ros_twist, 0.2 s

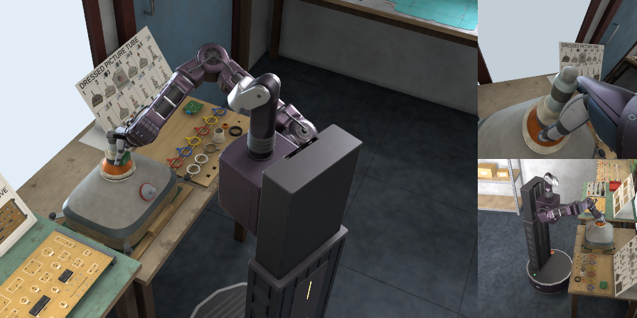R 462 162 948, 21 36 -91, 86 -51 0, 74, tips 13 -4 104, 20 83 106, 5 83 105, -9 34 53, -18 33 50. Base. Camera -601 732 2067, 50 -51 -70, -69 -73 3

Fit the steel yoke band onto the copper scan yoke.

twist: {linear: {x: 0.000, y: 0.000, z: 0.060}, angular: {x: 0.00, y: 0.00, z: 0.00}}
gripper: {position: 0.074}
thumb: {thumb_x: 0.000, thumb_y: 0.000, thumb_z: 0.000}
index: {index_x: 0.000, index_y: 0.000, index_z: 0.000}
middle: {middle_x: 0.000, middle_y: 0.000, middle_z: 0.000}
ring: {ring_x: 0.000, ring_y: 0.000, ring_z: 0.008}
little: {little_x: 0.000, little_y: 0.000, little_z: 0.000}
cmd_vel: {linear: {x: 0.000, y: 0.000}, angular: {z: 0.00}}
